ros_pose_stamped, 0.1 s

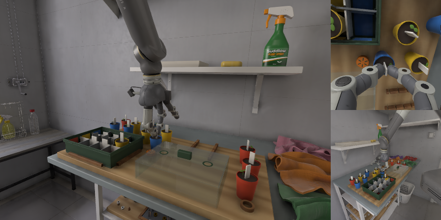R 545 276 101, 13 10 -99, 78 61 16, 2, tips 0 -14 176, 30 124 157, 0 11 178, -30 125 157. Base. Camera 326 -269 294, 42 89 -19, 91 -42 3
pose: {position: {x: 0.5453, y: 0.2763, z: 0.1014}, orientation: {x: 0.435, y: 0.897, z: 0.074, w: 0.036}}
gripper: {position: 0.0021}
thumb: {thumb_x: 0.0000, thumb_y: -0.0141, thumb_z: 0.1757}
index: {index_x: 0.0303, index_y: 0.1244, index_z: 0.1570}
middle: {middle_x: 0.0000, middle_y: 0.0113, middle_z: 0.1779}
ring: {ring_x: -0.0303, ring_y: 0.1247, ring_z: 0.1570}
base: {forward: 0.0000, left: 0.0000, turn_left: 0.000}

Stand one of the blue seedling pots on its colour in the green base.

pose: {position: {x: 0.5454, y: 0.2764, z: 0.1033}, orientation: {x: 0.435, y: 0.897, z: 0.074, w: 0.036}}
gripper: {position: 0.0000}
thumb: {thumb_x: 0.0000, thumb_y: -0.0091, thumb_z: 0.1757}
index: {index_x: 0.0303, index_y: 0.1239, index_z: 0.1578}
middle: {middle_x: 0.0000, middle_y: 0.0063, middle_z: 0.1779}
ring: {ring_x: -0.0303, ring_y: 0.1241, ring_z: 0.1573}
base: {forward: -0.0001, left: 0.0000, turn_left: 0.000}
